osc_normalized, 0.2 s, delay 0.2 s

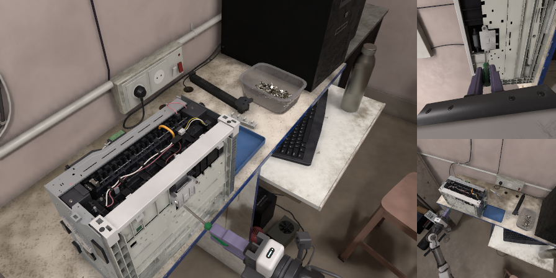R 735 218 948, 100 2 -2, -2 -13 -99, 15. Camera 543 493 1521, 44 -57 -70, -80 -60 -1

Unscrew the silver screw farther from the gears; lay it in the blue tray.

[-0.012, -0.013, 0.012, 0.701, -0.032, -0.007, 1.00]
